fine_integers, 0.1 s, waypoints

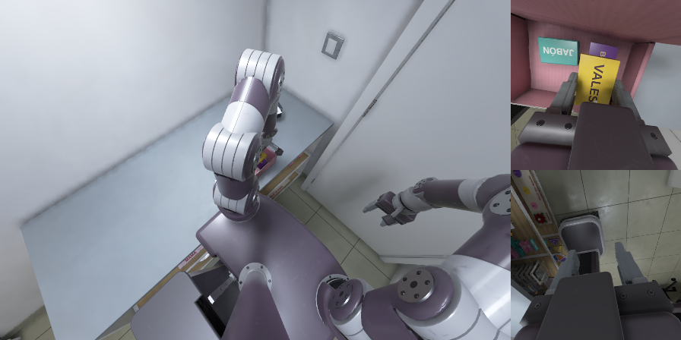R 397 -183 139, -10 0 -100, -1 -100 0, 60. L 305 350 86, -2 20 -98, 100 0 -2, 57. Base. Camera -13 45 787, 32 31 -89, 70 -71 0
39707,-18279,13863,-31343,143,1531,6007,30509,34991,8627,-21036,-21085,-1959,5728,0,0,0

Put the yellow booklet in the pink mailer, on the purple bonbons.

39694,-18240,13866,-31331,108,1493,6007,30953,35380,4001,-21114,-21077,-2280,6928,-6,12,-9
